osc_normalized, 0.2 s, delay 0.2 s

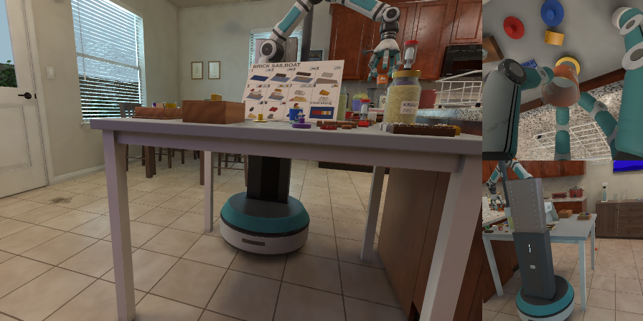R 257 569 1066, 13 -2 -99, -12 99 -3, 40, tips 0 -30 147, 91 -30 144, 15 21 147, -17 23 147, -98 -32 141. Base. Camera 1585 298 888, -94 -28 -21, -30 95 3

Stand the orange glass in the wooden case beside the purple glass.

[0.135, -0.215, 0.243, 0.000, 0.000, 0.000, 0.68, 0.000, 0.000, 0.000, 0.000, 0.000, 0.000, 0.000, 0.000, 0.000, 0.000, 0.000, 0.000, 0.000, 0.000, 0.000, 0.000, 0.000, 0.000]
